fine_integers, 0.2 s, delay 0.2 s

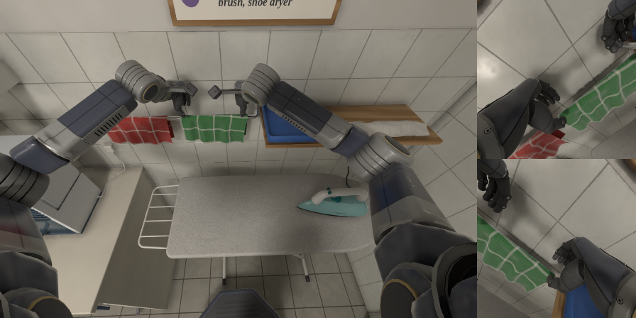R 662 -50 1296, 26 2 -97, 96 9 26, 36, tips 15 21 124, 21 72 125, 4 73 126, -12 73 122, -28 75 109. L 669 142 1297, 22 -4 -97, -96 18 -22, 37, tips 15 -21 124, 21 -73 125, 4 -73 125, -13 -73 122, -28 -74 109. Base. Camera 112 -4 1684, 64 -4 -77, -7 -100 0
66178,-4954,129622,19874,21767,2853,3632,1488,2121,12393,2128,7240,12510,416,7267,12568,-1236,7258,12177,-2754,7495,10908,66905,14223,129688,-19057,22960,-2589,3657,1512,-2103,12437,2075,-7266,12500,393,-7255,12528,-1289,-7314,12203,-2799,-7436,10937,0,0,0

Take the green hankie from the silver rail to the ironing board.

66620,-4796,127668,20033,21621,2806,3641,1495,2091,12397,2123,7177,12513,416,7199,12510,-1239,7251,12180,-2765,7559,10922,67380,14151,127748,-19810,23275,-1330,3631,1523,-2095,12438,2072,-7271,12498,398,-7190,12522,-1286,-7319,12200,-2793,-7453,10936,-14,-6,2
